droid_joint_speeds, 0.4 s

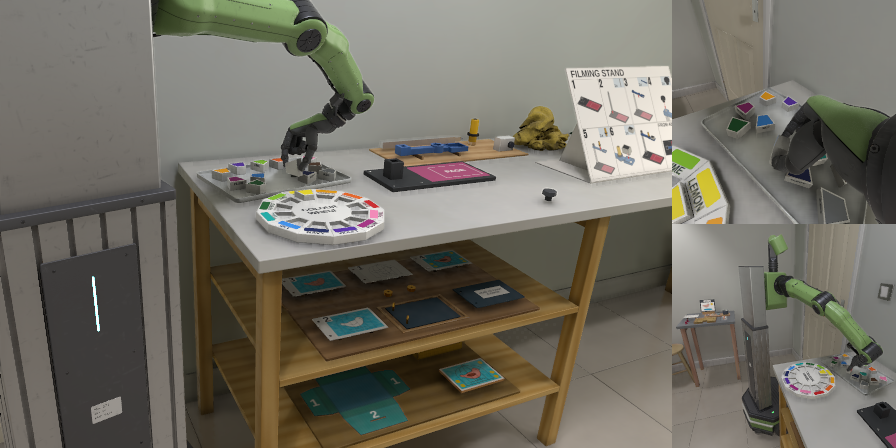R joints -60 85 44 77 82, 195 -606 56, -13 40 -91, 94 33 1, 18, tips 15 24 124, 15 69 125, 6 44 64, -10 42 57. Torso joints 667. Base. Camera -967 233 488, 71 -60 -38, -63 -78 6

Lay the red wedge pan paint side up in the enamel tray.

[0.11, -0.01, -0.12, 0.22, -0.55, 0.97, 0.000, 0.000, 0.000, 0.000, 0.000, 0.000, 0.000, 0.003, -0.001, 0.000, 0.003, -0.003, 0.000, 0.000, 0.000, 0.000]
